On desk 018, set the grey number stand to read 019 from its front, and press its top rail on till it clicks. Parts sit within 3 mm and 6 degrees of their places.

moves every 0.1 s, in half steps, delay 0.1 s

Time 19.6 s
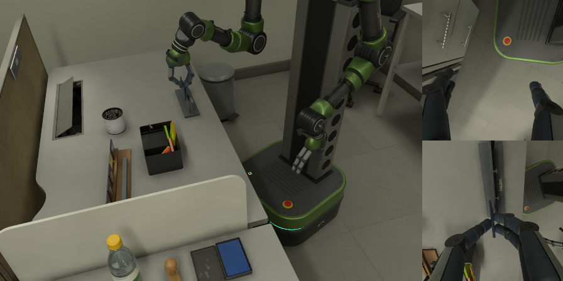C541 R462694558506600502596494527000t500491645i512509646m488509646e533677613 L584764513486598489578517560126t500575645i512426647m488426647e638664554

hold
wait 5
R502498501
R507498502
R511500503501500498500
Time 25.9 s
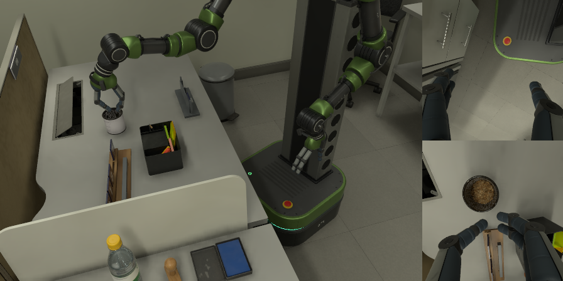C541 R396694522507600501598493517015t500483645i512516647m488516647e477646573 L584764513486598489578517560126t500575645i512426647m488426647e638664554

R454498475499502502500
R475498486
hold
hold
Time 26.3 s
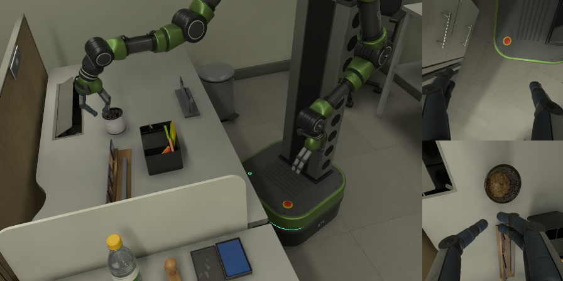C541 R388694518507600501598493516015t500483645i512516647m488516647e472638570 L584764513486598489578517560126t500575645i512426647m488426647e638664554

hold
hold
B501502500
B504510500
B508520500
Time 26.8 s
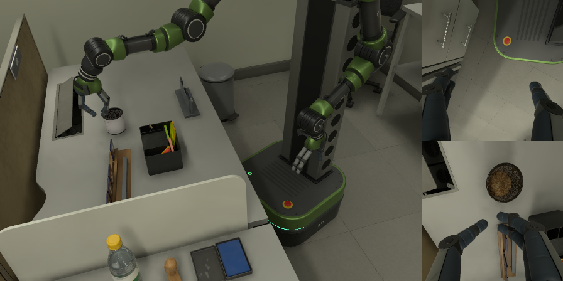C541 R388694517506600501598494516015t500483645i512516647m488516647e473639568 L584764512486598489578517560126t500575645i512426647m488426647e638664553

B513531500
B517540500
B520548500
B522554499
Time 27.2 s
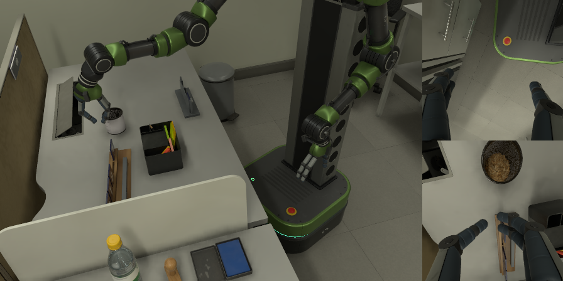C541 R392694501506600501598494516015t500483645i512516647m488516647e477638551 L588764497486598489578517560126t500575645i512426647m488426647e643665536

B523558499
B524560500
B525560500
B524558500
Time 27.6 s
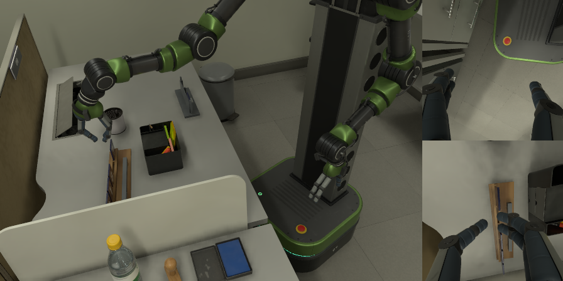C541 R399694475506600501598494516015t500483645i512516647m488516647e485639524 L595764470486598489578517560126t500575645i512426647m488426647e650664508

B522555500
B520550500
B518543499
B514534500
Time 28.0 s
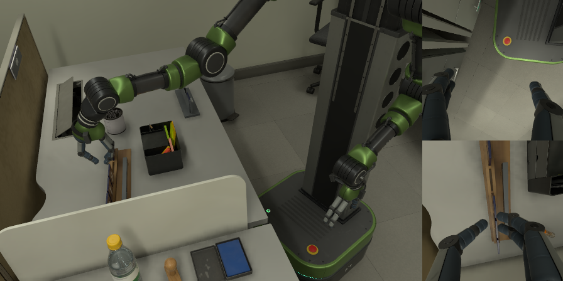C541 R406694450506600501598494516015t500483645i512516647m488516647e491639501 L602764445486598490578517560126t500575645i512426647m488426647e657664485

B510524500
B506513500
hold
hold
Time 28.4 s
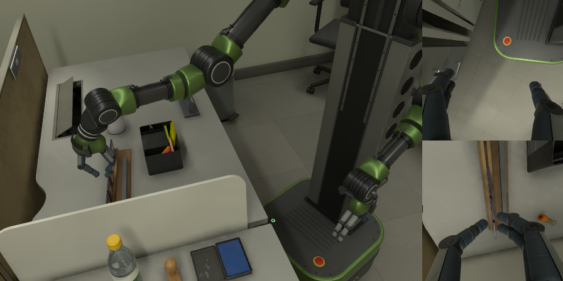C541 R409694441506600501599494516015t500483645i512516647m488516647e493639494 L605764436486598490578517560126t500575645i512426647m488426647e659664477

hold
hold
hold
R504506499
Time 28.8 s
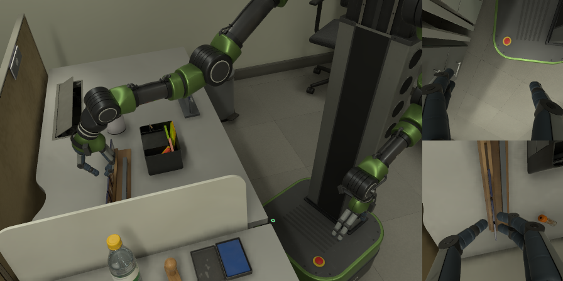C541 R408694442506600501598494516015t500483645i512516647m488516647e493639494 L604764437486598489578517560126t500575645i512426647m488426647e658664478

R505514503
R506528507
R506536507
R505536505
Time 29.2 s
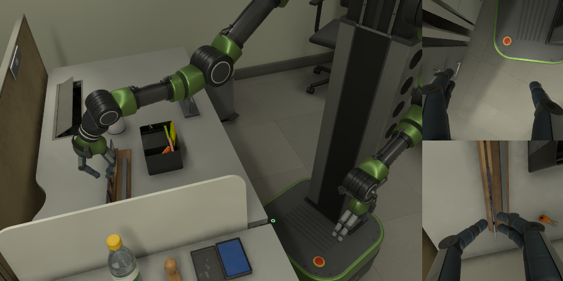C541 R409697442506600501598494516015t500483645i512516647m488516647e493639494 L604764436486598489578517560126t500575645i512426647m488426647e658664478

R505528503
R505516503
hold
hold
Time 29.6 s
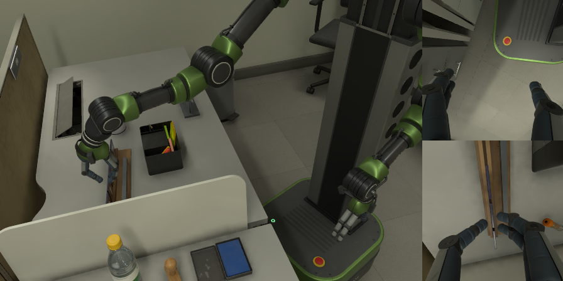C541 R409702442506600501598494516015t500483645i512516647m488516647e494640494 L604764436486598489578517560126t500575645i512426647m488426647e658664478

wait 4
R501496502
hold
hold
hold
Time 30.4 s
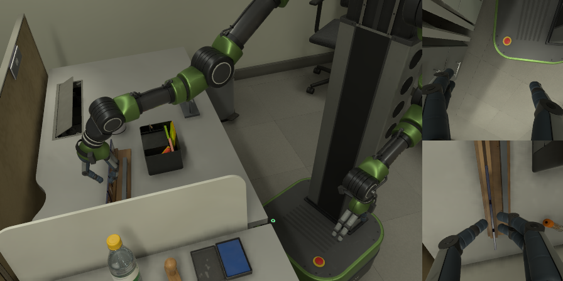C541 R409702442506600501598494516015t500483645i512516647m488516647e494640495 L604764436486598489578517560126t500575645i512426647m488426647e658664478

R502506501500498500500
R502512501
R502522501
R501528502
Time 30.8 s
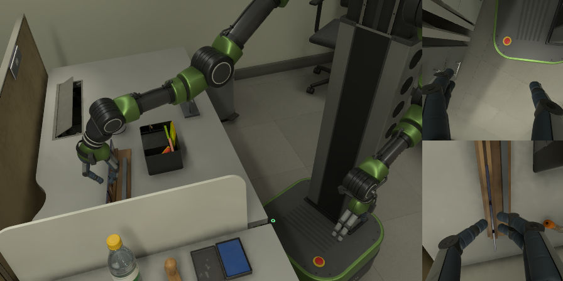C541 R409704442506600501598493517015t500483645i512516647m488516647e494640495 L604764436486598489578517560126t500575645i512426647m488426647e658664478

R501528502
R502524501t500504500i500496500m500496500
R502514501t500505500i500495500m500495500
R502508499t500505500i500495500m500495500
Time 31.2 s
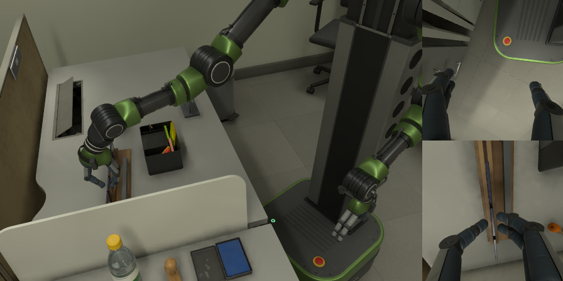C541 R409709443506600501598493517010t500486645i512513647m488513647e493639494 L604764436486598489578517560126t500575645i512426647m488426647e658664478

Rt500505500i500495500m500495500
Rt500505500i500495500m500495500
Rt500505500i500495500m500495500
Rt500502499i500498499m500498499
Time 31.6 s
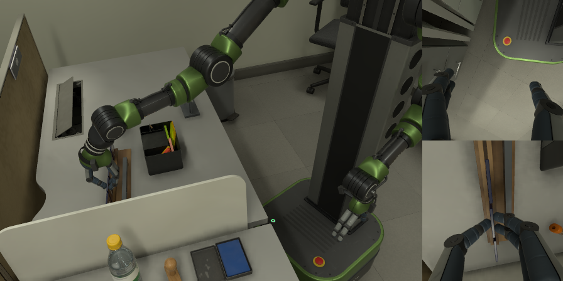C541 R409709442506600501598494517002t500490646i512509647m488509647e493639494 L604764436486598489578517560126t500575645i512426647m488426647e658664478

Rt500506497i500496498m500496498
Rt500510495i500493496m500493496
R502490501t500511495i500492496m500492496
R502476501i500491496m500491496
R502452501
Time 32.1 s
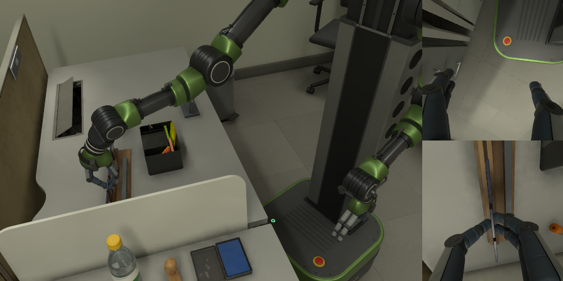C541 R409708442506600501598494517000t500491645i512508646m488508646e493639494 L604764436486598489578517560126t500575645i512426647m488426647e658664478

R501426502
R503400503m500492497
R507380504502500499500
R529386515502498499500
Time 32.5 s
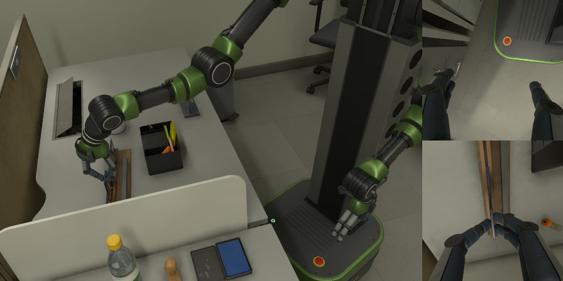C541 R409696443506600501598494517000t500491645i512508646m488508646e494641495 L604764436486598489578517560126t500575645i512426647m488426647e658664478

R563412533
R596448549499496498500
R616474560499494498500
R626490565
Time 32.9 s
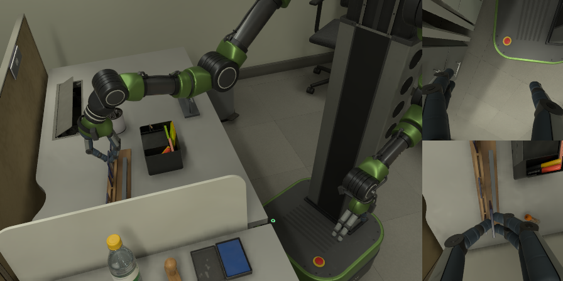C541 R420682448506600501598494518000t500491645i512508646m488508646e503652500 L604764436486598490578517560126t500575645i512426647m488426647e658664478

R628498567501494498500
R628502567
R626502565501494498500
R626502565
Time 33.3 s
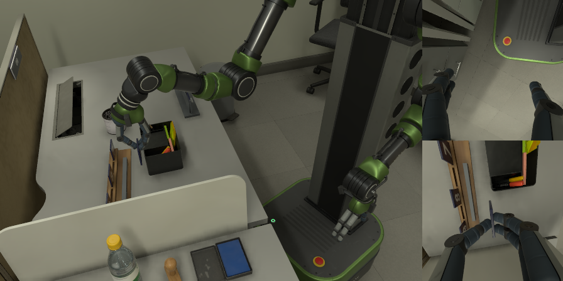C541 R441681459506600501597494521000t500491645i512508646m488508646e518665509 L604764436486598489578517560126t500575645i512426647m488426647e658664478

R626500565502494499500
R628500567
R628502567501494498500
R621502563
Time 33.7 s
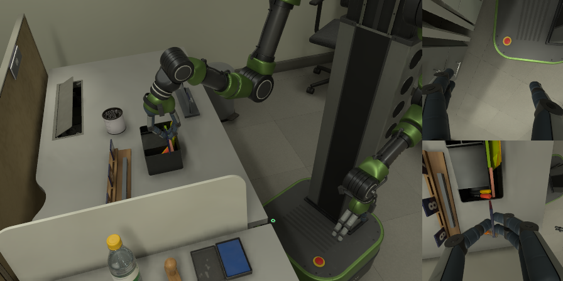C541 R462681470505600502597494524000t500491645i512508646m488508646e533673520 L604764436486598489578517560126t500575645i512426647m488426647e658664478

R611502557501496498500
R592500550500496500500
R570500537
R546500525
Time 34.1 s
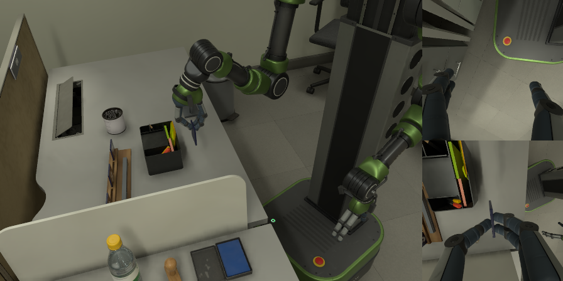C541 R480681479506600502596494527000t500491645i512508646m488508646e546676530 L604764436486598489578517560126t500575645i512426647m488426647e658665478

hold
R510500506501500498500
R502500501
hold
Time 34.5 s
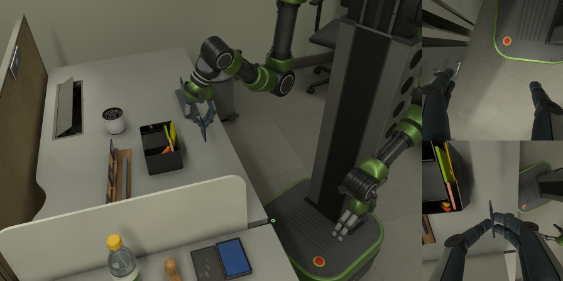C541 R484681481506600502596494527000t500491645i512508646m488508646e548676531 L604764436486598489578517560126t500575645i512426647m488426647e658664478

hold
hold
hold
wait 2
B499497500
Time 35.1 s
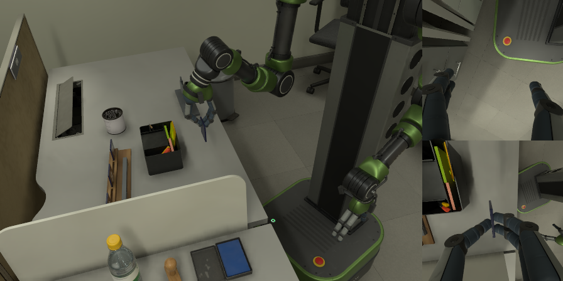C541 R484681481507600502596493527000t500491645i512508646m488508646e548676531 L604764436486598489578517560126t500575645i512426647m488426647e658664478

B497491500
R501500502 B493482500
B489472501
B486463501
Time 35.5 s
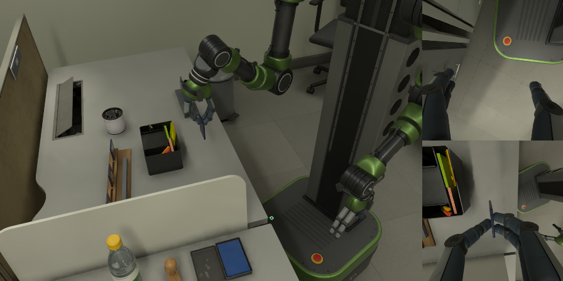C541 R482681487506600503596493527000t500491645i512508646m488508646e546676539 L602764443486599490578517560126t500575645i512426647m488426647e656664485

B483456501
B481450501
R501500502 B479444501
B477440501
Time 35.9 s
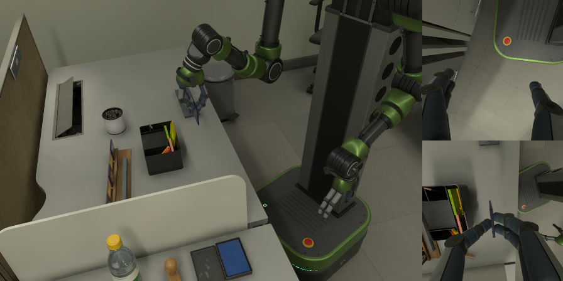C541 R475681510506600503596493528000t500491645i512508646m488508646e539676561 L596764466486598490578517560126t500575645i512426647m488426647e650664507

B476438501
B476438501
B476438501
B477440501
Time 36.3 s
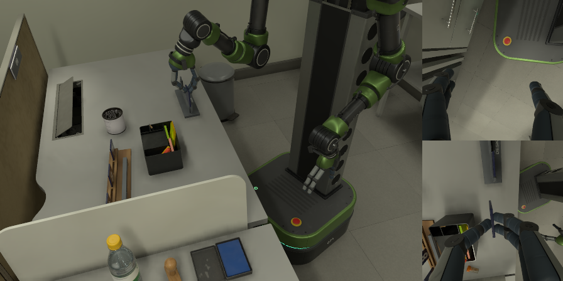C541 R467682538507600502596493528000t500491645i512508646m488508646e530676589 L588764494486598489578517560126t500575645i512426647m488426647e641664536

B479443501
B480448501
B482454501
B485461501
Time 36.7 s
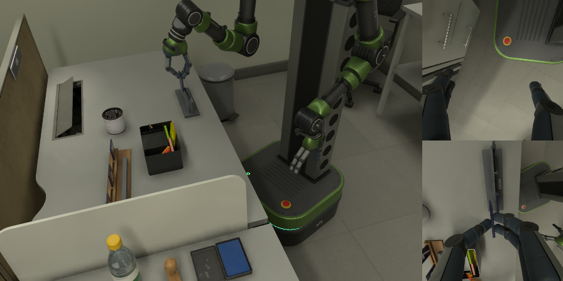C541 R459682562507600502596493528000t500491645i512508646m488508646e523676612 L580764518486598489578517560126t500575645i512426647m488426647e634664560

B489469501
B492478500
B495488500
hold
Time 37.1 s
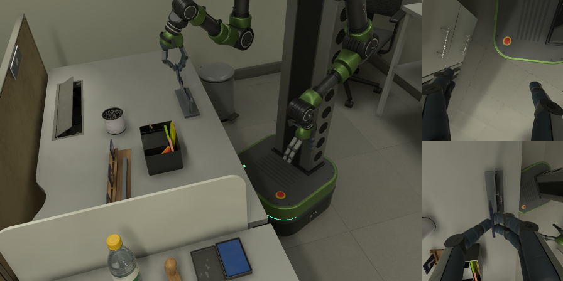C541 R456682572507600502596493528000t500491645i512508646m488508646e520676623 L577764529486598489578517561126t500575645i512426647m488426647e631664570

hold
hold
hold
hold
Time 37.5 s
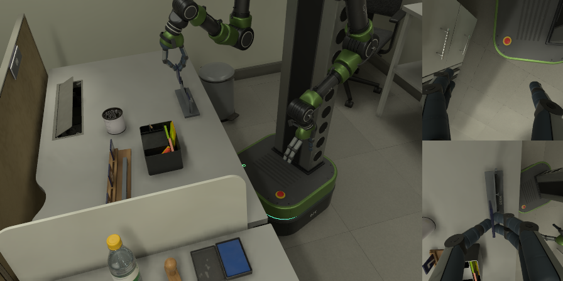C541 R456682571506600503596493528000t500491645i512508646m488508646e520676622 L577764528486598489578517561126t500575645i512426647m488426647e631664570

R501510504
R505524503
R507542502500502500500
R509552502498502501500
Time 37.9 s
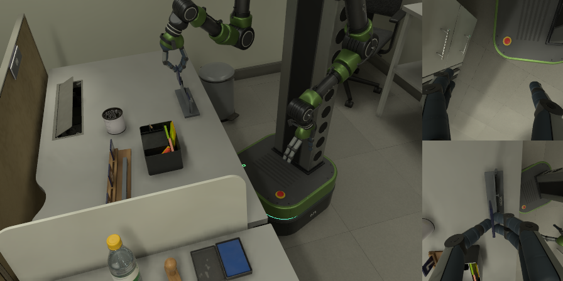C541 R457685572507600502596493528000t500491645i512508646m488508646e522676624 L577764528486598489578517561126t500575645i512426647m488426647e631664570

R509552504498502501500
R507542504498502501500
R505526503
R502512501
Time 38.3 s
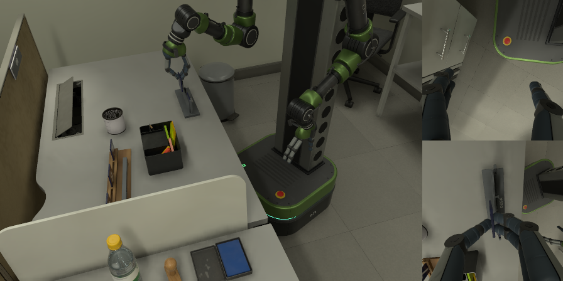C541 R458693572507600502596493527000t500491645i512508646m488508646e526677628 L577764528486598489578517561126t500575645i512426647m488426647e631664570

hold
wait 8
R499500498
Ri500492497m500491496
hold
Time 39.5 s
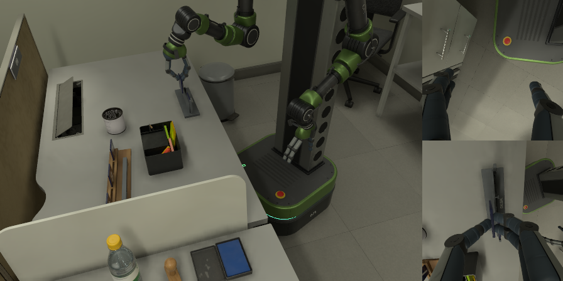C541 R458693572507600501596493527000t500491645i512508646m488508646e526677628 L577764528486598489578517561126t500575645i512426647m488426647e631664570

R502498499
hold
hold
R502500501
R507500504
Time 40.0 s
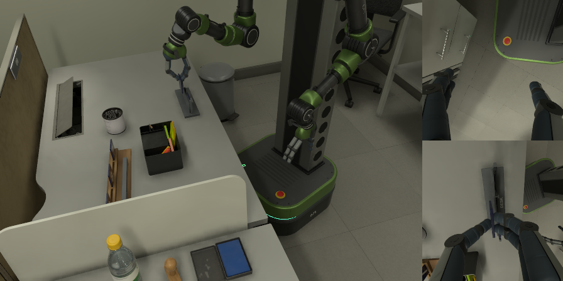C541 R458693572507600501596493527000t500491645i512508646m488508646e526677628 L577764528486598489578517561126t500575645i512426647m488426647e631664570

R512500505
R514500507
R514500507
R514500507500498500500
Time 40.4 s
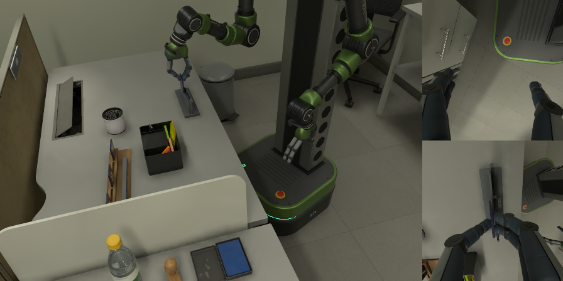C541 R460693573506600501596493527000t500491645i512508646m488508646e528677630 L577764528486598489578517561126t500575645i512426647m488426647e631664570

R514502505
R512504505
R509508504502500499500
R505510503
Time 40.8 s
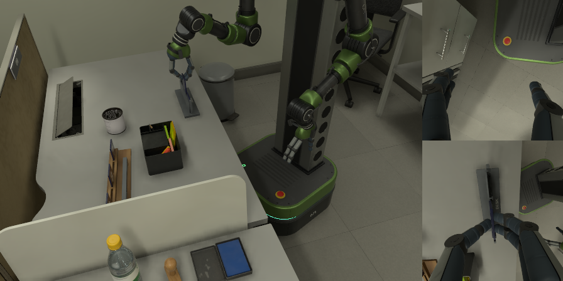C541 R462694573507600502596493528000t500491645i512508646m488508646e529676632 L577764528486598489578517561126t500575645i512426647m488426647e631664570

R502512501
R501512502
R500514500
R500514500
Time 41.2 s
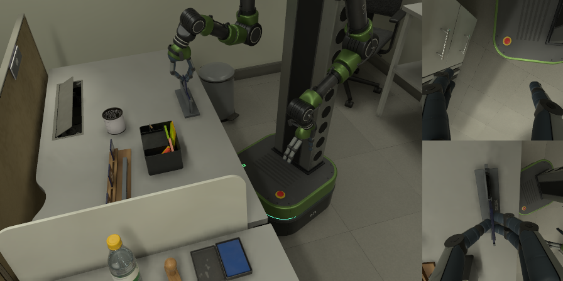C541 R462696573507600502596493527000t500491645i512508646m488508646e530676632 L577764528486598489578517561126t500575645i512426647m488426647e631664570

R502514499
R502514501
R501514502
R501514502
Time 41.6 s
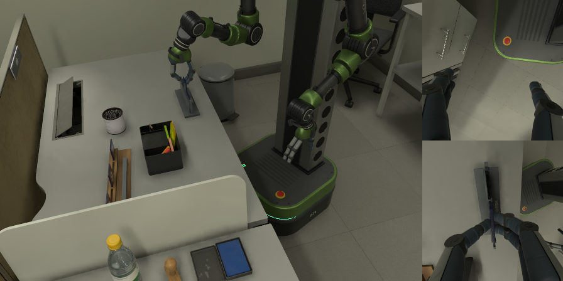C541 R462699573507600502596493527000t500491645i512508646m488508646e531676633 L577764528486598489578517561126t500575645i512426647m488426647e631664570

R500512500
R500514500
R500514500
R500514500
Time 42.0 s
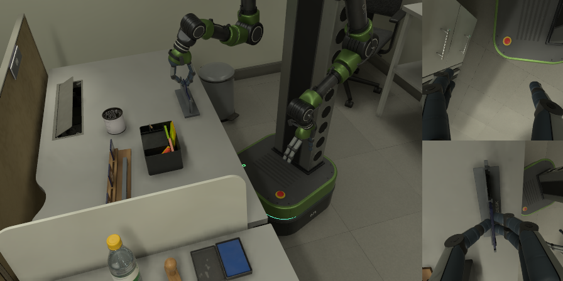C541 R462701573507600502596493527000t500491645i512508646m488508646e531676634 L577764528486598489578517561126t500575645i512426647m488426647e631664570

R502512501
R502512501
R502514501
R500514500
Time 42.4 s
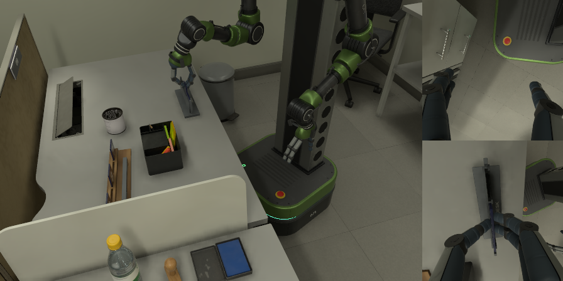C541 R462704573507600502596493527000t500491645i512508646m488508646e532676635 L577764528486598489578517561126t500575645i512426647m488426647e631664570

R500514500
R500514500
R500514500
R500514500
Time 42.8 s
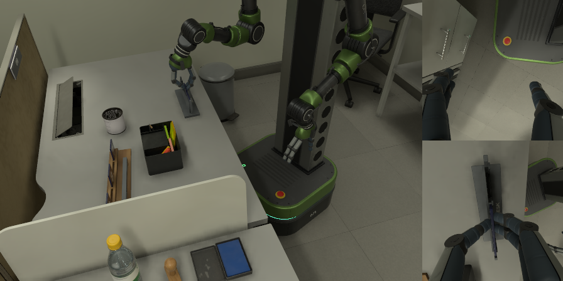C541 R462706573507600502596493527000t500491645i512508646m488508646e533676635 L577764528486598489578517561126t500575645i512426647m488426647e631664570

R500510500
hold
hold
hold
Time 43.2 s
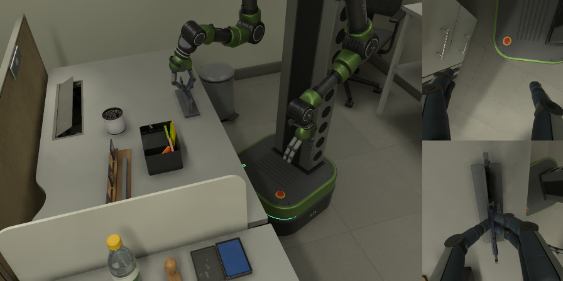C541 R462708573507600502596493527000t500491645i512508646m488508646e533676635 L577764528486598489578517561126t500575645i512426647m488426647e631664570

Rt500507497i500494498m500493498
R502496501t500502499i500498499m500498499
R502486501t500499500i500501500m500501500
R500472500t500498500i500502500m500502500
R495448497t500497500i500503500m500503500
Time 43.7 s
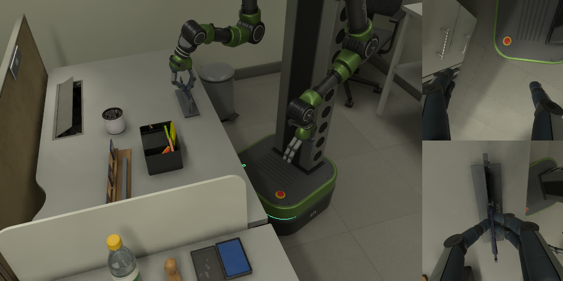C541 R462706574507600502596493527003t500489645i512510647m488510647e533676635 L577764528486598489578517561126t500575645i512426647m488426647e631664570

R485430492t500496500i500504500m500504500
R456436477500502500500t500495500i500505500m500505500
R424452458m500504500
R398474447500504500500
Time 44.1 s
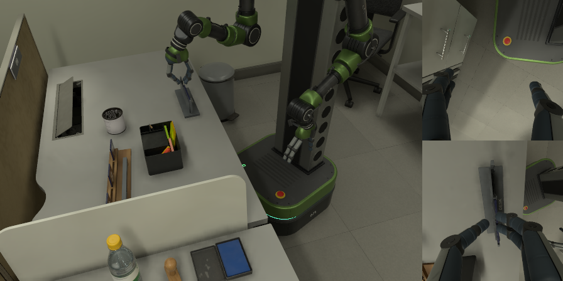C541 R456696570507600502596493527013t500484645i512515647m488514647e525677627 L577764528486598489578517561126t500575645i512426647m488426647e631664570

R389488441500504500500
R386496438498506501500i500501500m500501500
R384498438
R386498438499506502500
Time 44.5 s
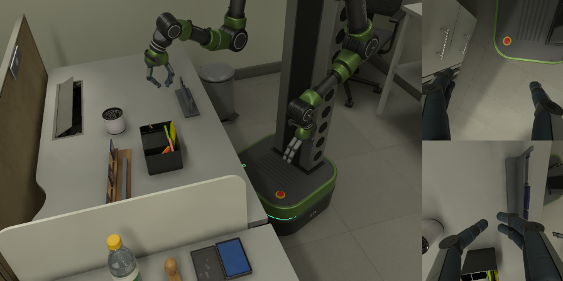C541 R437694559507600502597492524015t500483645i512516647m488516647e509674614 L577764528486598489578517561126t500575645i512426647m488426647e631664570

R386498440
R386498440499506502500
R386498438
R386498438499506502500
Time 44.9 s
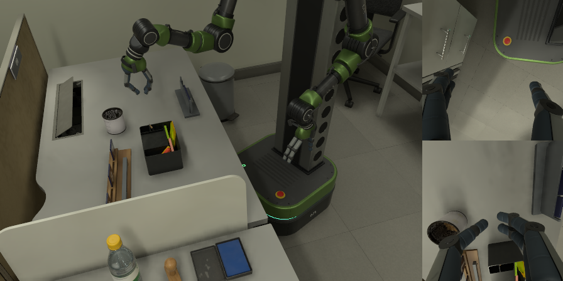C541 R417694549507600501597493521015t500483645i512516647m488516647e494667602 L577764528486598489578517561126t500575645i512426647m488426647e631664570

R386498440
R386498440499506502500
R388496439
R396496445499504502500
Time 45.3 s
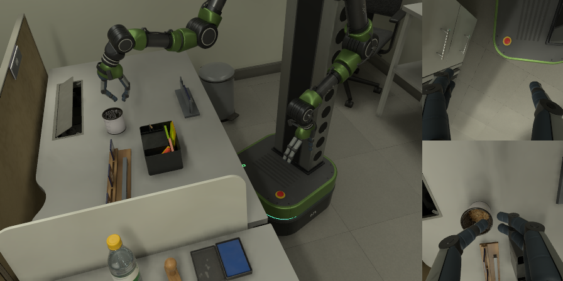C541 R397694538507600501598493518015t500483645i512516647m488516647e478654592 L577764528486598489578517561126t500575645i512426647m488426647e631664570

R408498452499504502500
R430498463
R451498474
R475498484
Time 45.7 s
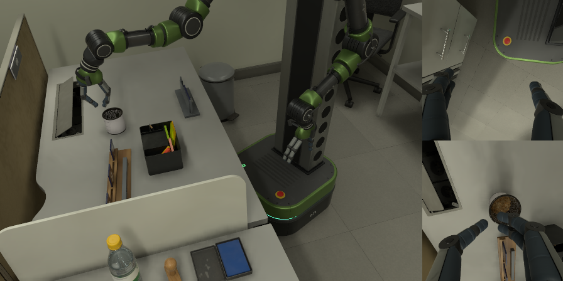C541 R383694531507600501598493517015t500483645i512516647m488516647e467641585 L577764528486598489578517561126t500575645i512426647m488426647e631664570

hold
hold
hold
hold
B501502500
